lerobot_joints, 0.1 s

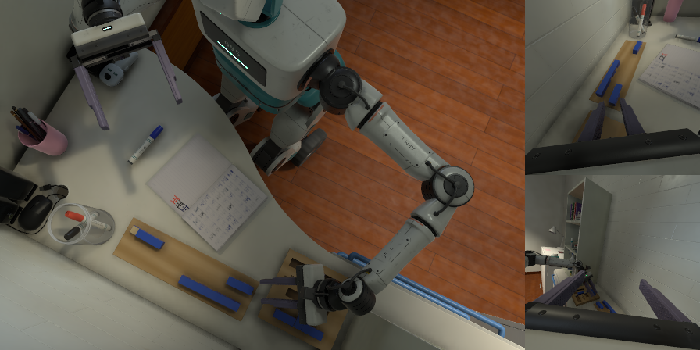R joints 66 21 -18 129 -106 74 16, 396 22 433, 39 91 -9, 92 -39 7, 128. L joints 78 93 -82 94 -54 55 -54, 487 437 86, 51 -49 -70, -69 -73 0, 36. Torso joints 213. Base. Camera 429 350 1104, -14 -12 -98, -69 72 1
{"right_j1.pos": 66.5, "right_j2.pos": 21.0, "right_j3.pos": -17.9, "right_j4.pos": 129.2, "right_j5.pos": -106.4, "right_j6.pos": 74.4, "right_j7.pos": 16.3, "right_grip.pos": 100, "left_j1.pos": 78.3, "left_j2.pos": 92.8, "left_j3.pos": -82.2, "left_j4.pos": 94.4, "left_j5.pos": -54.3, "left_j6.pos": 54.9, "left_j7.pos": -54.2, "left_grip.pos": 28, "t1.pos": 213.0, "forward.pos": 0.0, "left.pos": 0.0, "turn_left.pos": 0.0}

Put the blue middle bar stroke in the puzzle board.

{"right_j1.pos": 66.4, "right_j2.pos": 21.0, "right_j3.pos": -17.9, "right_j4.pos": 129.1, "right_j5.pos": -106.4, "right_j6.pos": 74.4, "right_j7.pos": 16.2, "right_grip.pos": 100, "left_j1.pos": 78.5, "left_j2.pos": 86.0, "left_j3.pos": -81.2, "left_j4.pos": 86.4, "left_j5.pos": -51.1, "left_j6.pos": 62.5, "left_j7.pos": -63.4, "left_grip.pos": 28, "t1.pos": 213.0, "forward.pos": -0.3, "left.pos": 0.0, "turn_left.pos": 0.0}
